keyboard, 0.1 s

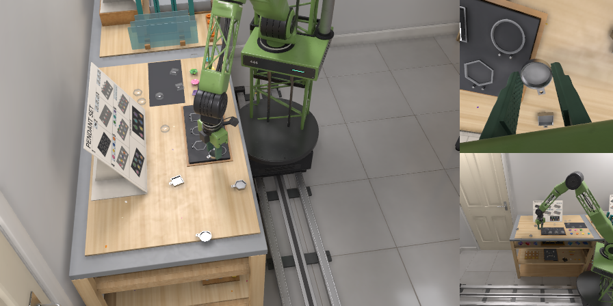R -91 1294 1135, 0 100 -1, 62 0 -79, 38. Base. Camera 1359, -2 75 66, 100 3 0

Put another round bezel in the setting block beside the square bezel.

> d4 f4 w14 e8 x2
